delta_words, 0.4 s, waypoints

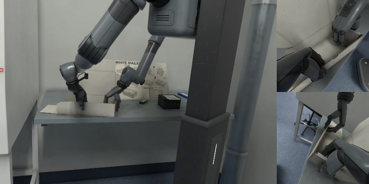R -113 391 1228, 14 99 -1, -99 14 -1, 23, tips 16 26 124, 25 64 125, 6 66 124, -14 65 121. L -269 378 1171, 22 94 -26, -9 -24 -97, 0, tips 18 -40 121, 24 -55 122, 6 -55 122, -13 -53 120. Base. Camera 1224, 2 22 97, 100 -8 0

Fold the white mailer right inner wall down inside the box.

R right 2 down 6 tipright 1 close 23t504534487i499483494m500491497r500497499 L left 1 down 4 near 3 tipnear 1t503476488i499513495m500505498r500501499 B500500500
